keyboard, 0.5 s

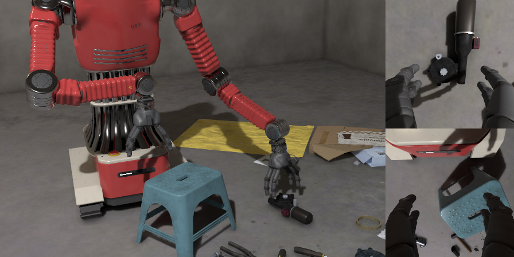R -181 584 1519, 0 100 0, 96 0 29, 126, tips 18 -74 147, 18 74 147, -18 74 147, -18 -74 147. L 318 820 1642, 9 99 -12, -81 0 -59, 120, tips 18 68 147, 18 -68 147, -18 -68 147, -18 68 147. Camera 899, -1 32 95, 100 4 0

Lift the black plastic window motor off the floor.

L> d2 f42 w1 x13 thumb 0 -6 1 index 0 8 1 middle 0 8 1 ring 0 -8 1
